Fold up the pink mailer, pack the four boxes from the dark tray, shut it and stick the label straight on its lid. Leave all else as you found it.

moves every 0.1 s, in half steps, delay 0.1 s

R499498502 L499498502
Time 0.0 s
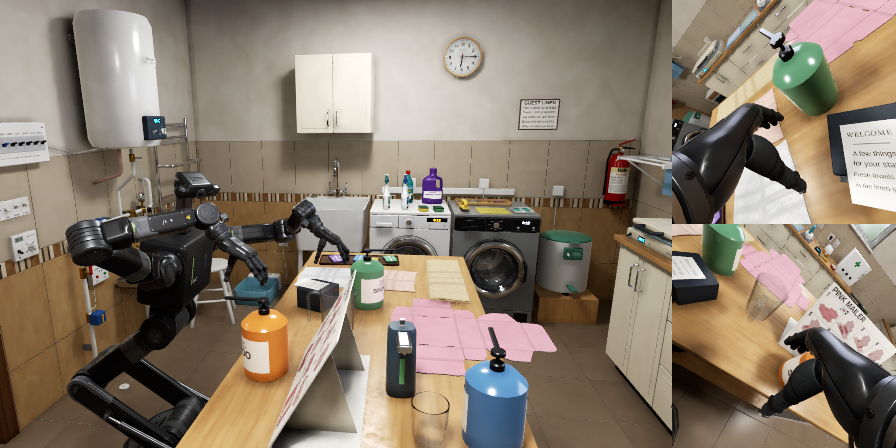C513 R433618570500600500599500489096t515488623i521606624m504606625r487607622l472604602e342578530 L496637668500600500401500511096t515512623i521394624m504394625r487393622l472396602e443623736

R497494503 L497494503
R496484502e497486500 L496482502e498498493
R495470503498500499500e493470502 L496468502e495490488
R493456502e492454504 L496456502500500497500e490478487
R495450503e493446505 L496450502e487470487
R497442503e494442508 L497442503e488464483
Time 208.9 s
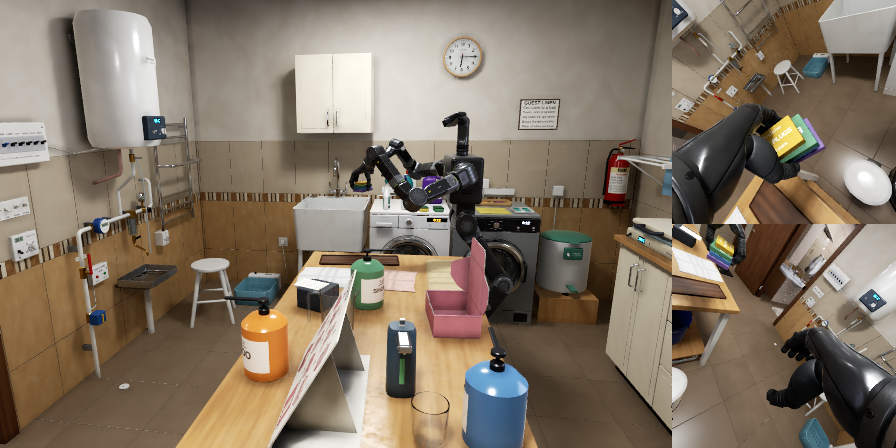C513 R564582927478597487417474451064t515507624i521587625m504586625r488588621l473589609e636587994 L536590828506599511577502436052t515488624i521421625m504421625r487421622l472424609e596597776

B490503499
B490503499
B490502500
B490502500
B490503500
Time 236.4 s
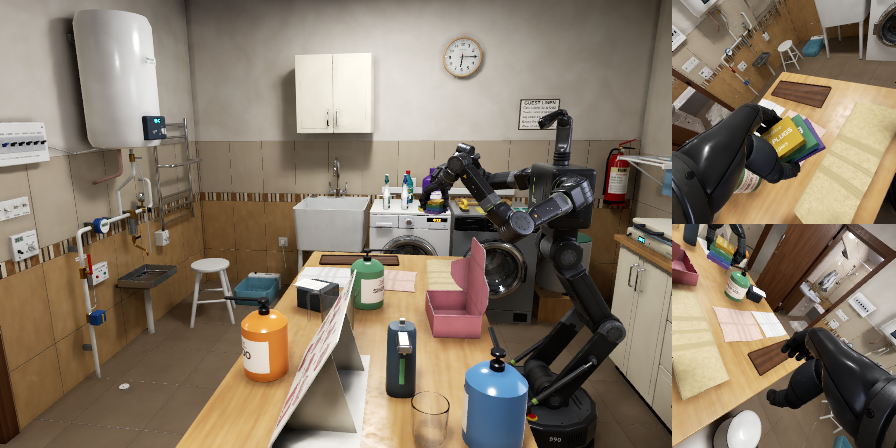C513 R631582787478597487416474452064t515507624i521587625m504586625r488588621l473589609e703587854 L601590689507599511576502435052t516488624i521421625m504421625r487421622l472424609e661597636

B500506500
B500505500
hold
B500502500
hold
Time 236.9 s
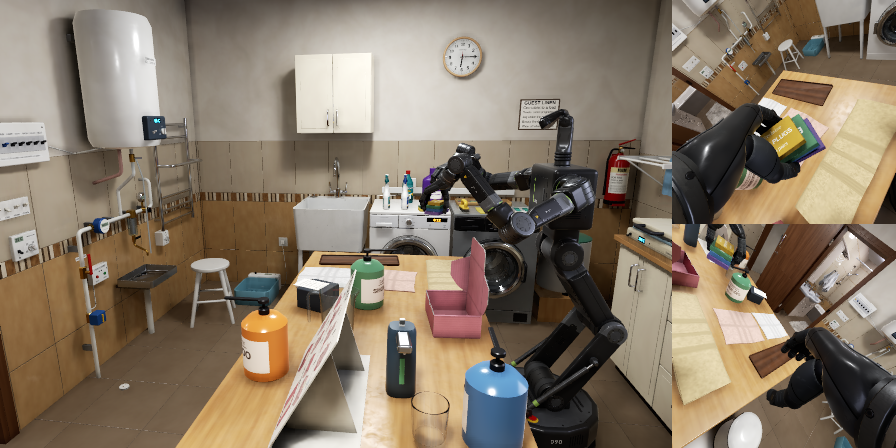C513 R630582784478597487416474452064t515507624i521587625m504586625r488588621l473589609e702587851 L600590686507599511576502435052t516488624i521421625m504421625r487421622l472424609e660597633

hold
B500501500
hold
B500502499
B500503500
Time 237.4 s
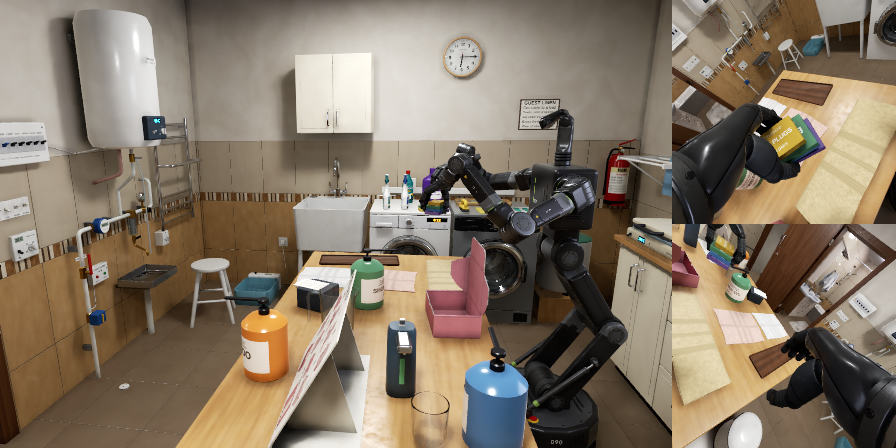C513 R630582784478597487416474452064t515507624i521587625m504586625r488588621l473589609e702587850 L600590685507599511576502435052t516488624i521421625m504421625r487421622l472424609e660597633

B501503500
Lt499476497m499507498r501503500 B501503500
B500504500
B500505500
B500505500
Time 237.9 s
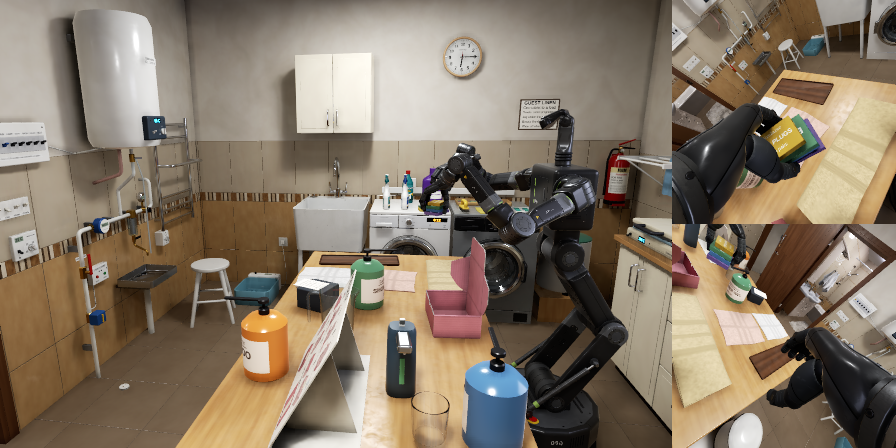C513 R630582782478597487416474452064t515507624i521587625m504586625r488588621l473589609e702587849 L600590684507599511576502435052t515488625i521421625m504421625r488421622l472424609e660597631

B500505500
B500506500
B500507500
Lt501475496 B501507500
B501507500
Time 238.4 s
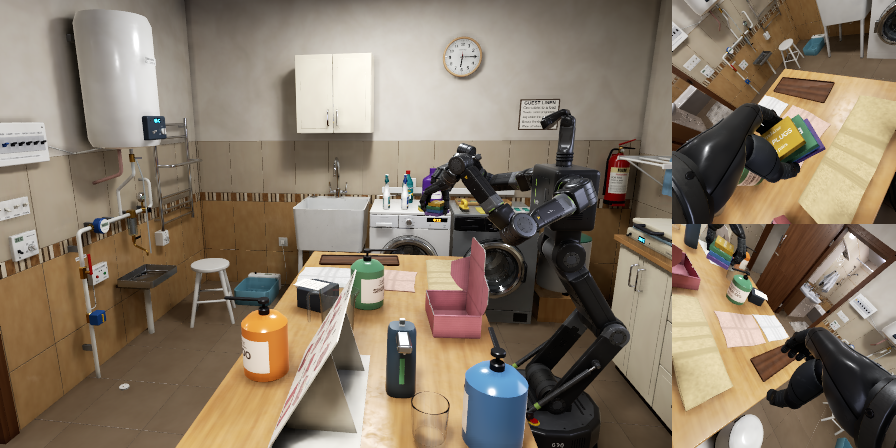C513 R629582779478597487416474452064t515507624i521587625m504586625r488588621l473589609e702587845 L600590681507599511576502435052t515488625i521421625m503421625r488421622l472424609e659597628

B500508500
B500509500
B500509500
B501509500
B501510500
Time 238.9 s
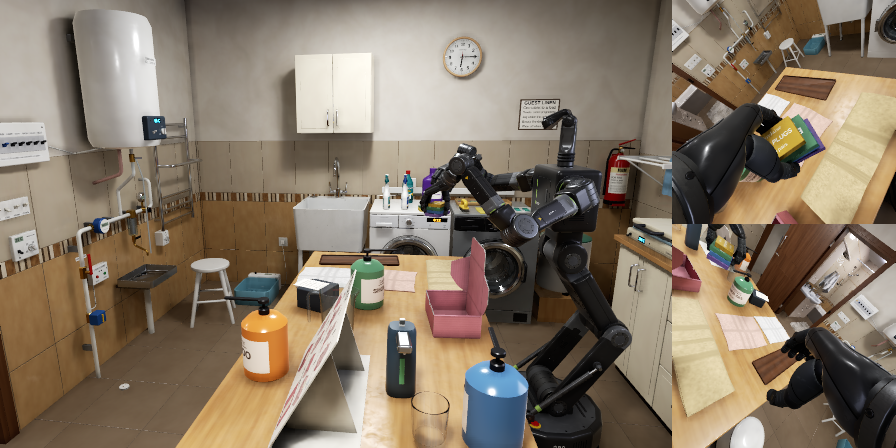C513 R629582775478597487416474452064t515507624i521587625m504586625r488588621l473589609e701587841 L599590676507599511576502435052t515488625i521421625m503421625r488421622l472424609e659597624

B501510500
B500511500
B500511500
B500512500
B501512500
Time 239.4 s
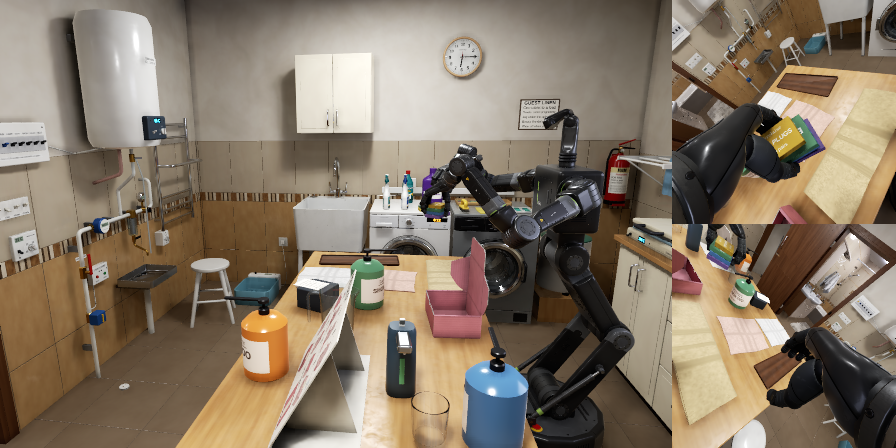C513 R628582769478597487416474452064t515507624i521587625m504586625r488588621l473589609e700587836 L598590671507599511576502435052t515488625i521421625m503421625r488421622l472424609e658597618

B501512500
B501512500
B500513500
B500514500
B501514500
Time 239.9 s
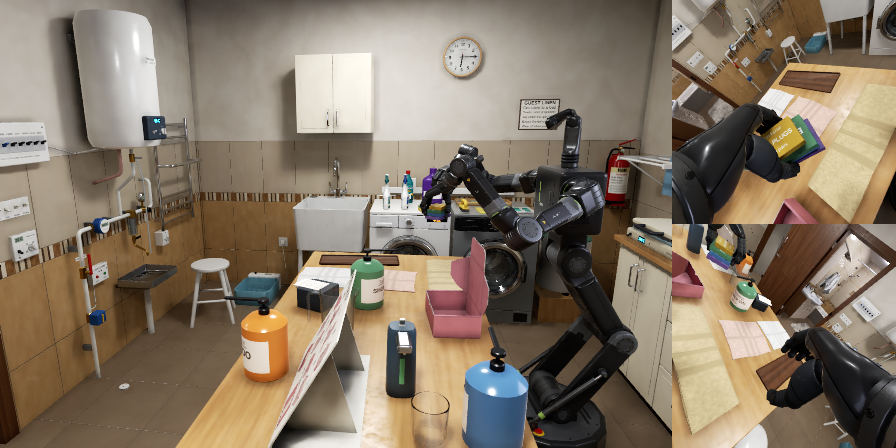C513 R627583763478597487416474452064t515507624i521587625m504586625r488588621l473589609e699587829 L597590665507599511576502435052t515488625i521421625m503421625r488421622l472424609e657597612

B501514500
B501515500
B500515500
Lt502475496 B501515500
B501515500
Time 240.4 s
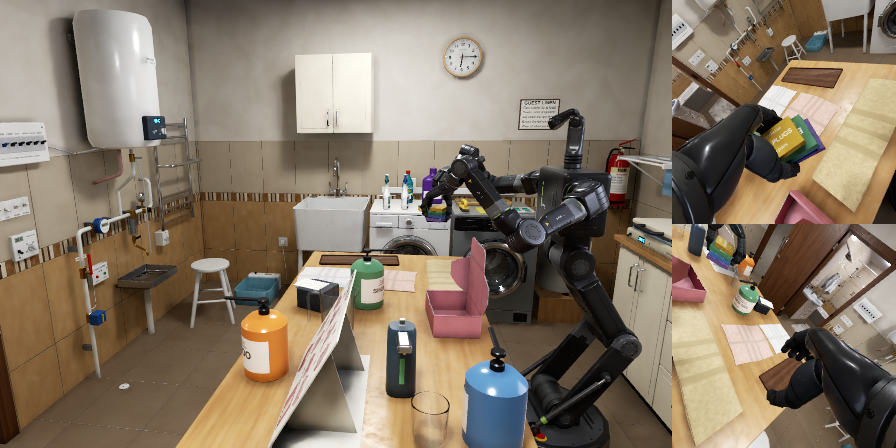C513 R626582755478597487416474452064t515507624i521587625m504586625r488588621l473589609e698587821 L596590657507599511576502435052t515488625i521421625m503421625r488421622l472424609e656597604

B501515500
B500516500
B501517500
B501516500
B501516500
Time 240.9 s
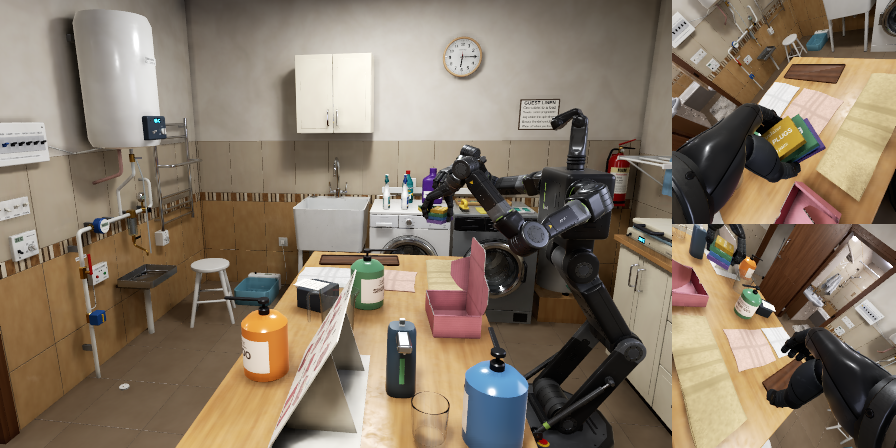C513 R625582747478597487416474452064t515507624i521587625m504586625r488588621l473589609e697587813 L595590648507599511576502435052t516488625i521421625m503421625r488421622l472424609e655597596

B500517500
B501517500
B501517500
B501517500
B500518500
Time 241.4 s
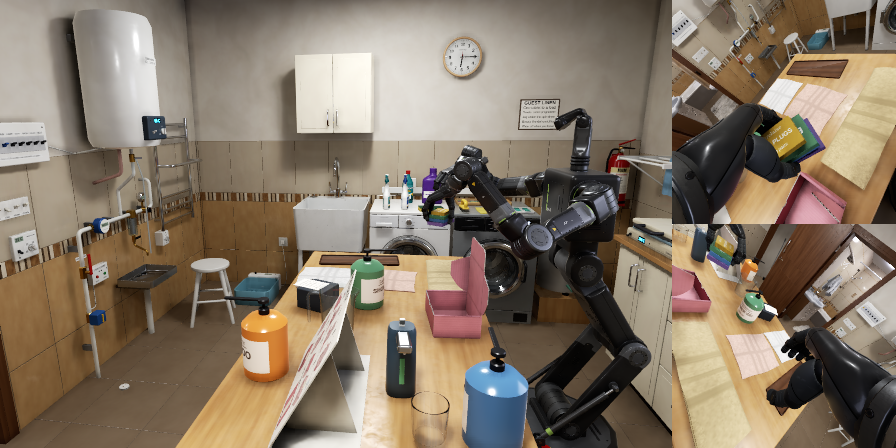C513 R624582738478597487416474452064t515507624i521587625m504586625r488588621l473589609e696587804 L594590639507599511576502435052t516488625i521421625m503421625r488421622l472424609e653597587

B501518500
B501518500
B501518500
B501518500
B501518500
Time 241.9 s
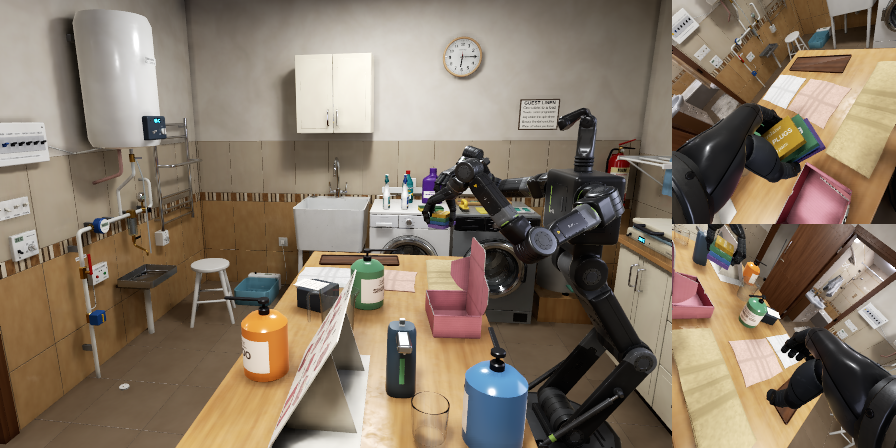C513 R622582728478597487416474452064t515507624i521587625m504586625r488588621l473589609e695587795 L593590630507599511576502435052t516488625i521421625m503421625r488421622l472424609e652597577

B501518500
B501518500
B500518500
B500518500
B501518500
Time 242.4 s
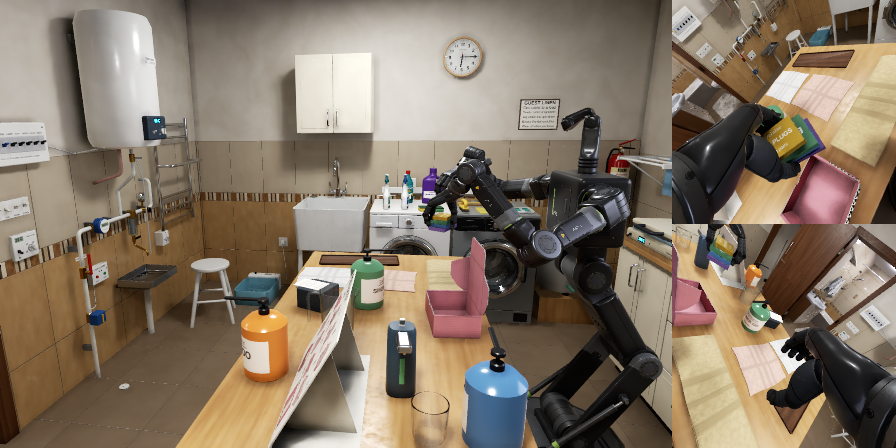C513 R621582718478597487416474452064t515507624i521587625m504586625r488588621l473589609e693587785 L591590620507599511576502435052t516488625i521421625m503421625r488421622l472424609e651597568

B501519500
B501518500
B501518500
B501518500
B501518500
